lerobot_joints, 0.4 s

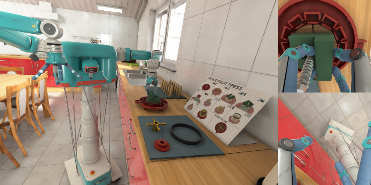R joints 101 74 -83 122 110 -84 -95, 373 -240 246, 1 1 -100, -95 31 -1, 62, tips 0 -38 123, 95 0 110, 0 38 123, -95 0 110. L joints 67 75 -70 114 -91 83 -29, 411 328 110, -1 2 -100, 13 -99 -2, 44, tips 0 27 123, 30 0 123, 0 -30 123, -27 0 123. Torso joints 532. Base. Camera 1059 -322 416, -73 60 -32, 62 78 8
{"right_j1.pos": 101.4, "right_j2.pos": 73.7, "right_j3.pos": -83.4, "right_j4.pos": 121.8, "right_j5.pos": 110.1, "right_j6.pos": -83.6, "right_j7.pos": -94.6, "right_grip.pos": 49, "right_thumb_x.pos": 0.0, "right_thumb_y.pos": -37.6, "right_thumb_z.pos": 123.0, "right_index_x.pos": 94.9, "right_index_y.pos": 0.0, "right_index_z.pos": 109.7, "right_middle_x.pos": 0.0, "right_middle_y.pos": 37.8, "right_middle_z.pos": 122.9, "right_ring_x.pos": -94.6, "right_ring_y.pos": 0.0, "right_ring_z.pos": 110.1, "left_j1.pos": 67.2, "left_j2.pos": 74.5, "left_j3.pos": -69.6, "left_j4.pos": 113.7, "left_j5.pos": -91.0, "left_j6.pos": 82.9, "left_j7.pos": -29.0, "left_grip.pos": 35, "left_thumb_x.pos": 0.0, "left_thumb_y.pos": 26.9, "left_thumb_z.pos": 122.7, "left_index_x.pos": 29.9, "left_index_y.pos": 0.0, "left_index_z.pos": 122.6, "left_middle_x.pos": 0.0, "left_middle_y.pos": -30.2, "left_middle_z.pos": 122.5, "left_ring_x.pos": -27.2, "left_ring_y.pos": 0.0, "left_ring_z.pos": 123.0, "t1.pos": 531.7, "forward.pos": 0.0, "left.pos": 0.0, "turn_left.pos": 0.0}

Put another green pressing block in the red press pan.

{"right_j1.pos": 101.4, "right_j2.pos": 73.8, "right_j3.pos": -83.4, "right_j4.pos": 121.8, "right_j5.pos": 110.2, "right_j6.pos": -83.6, "right_j7.pos": -94.6, "right_grip.pos": 49, "right_thumb_x.pos": 0.0, "right_thumb_y.pos": -36.9, "right_thumb_z.pos": 123.0, "right_index_x.pos": 95.9, "right_index_y.pos": 0.0, "right_index_z.pos": 109.0, "right_middle_x.pos": 0.0, "right_middle_y.pos": 38.2, "right_middle_z.pos": 122.9, "right_ring_x.pos": -97.1, "right_ring_y.pos": 0.0, "right_ring_z.pos": 107.6, "left_j1.pos": 68.3, "left_j2.pos": 75.1, "left_j3.pos": -68.8, "left_j4.pos": 113.9, "left_j5.pos": -89.4, "left_j6.pos": 84.3, "left_j7.pos": -29.2, "left_grip.pos": 49, "left_thumb_x.pos": 0.0, "left_thumb_y.pos": 37.1, "left_thumb_z.pos": 122.7, "left_index_x.pos": 37.7, "left_index_y.pos": 0.0, "left_index_z.pos": 122.6, "left_middle_x.pos": 0.0, "left_middle_y.pos": -38.8, "left_middle_z.pos": 122.6, "left_ring_x.pos": -36.9, "left_ring_y.pos": 0.0, "left_ring_z.pos": 123.0, "t1.pos": 531.7, "forward.pos": 0.0, "left.pos": 0.0, "turn_left.pos": 0.0}
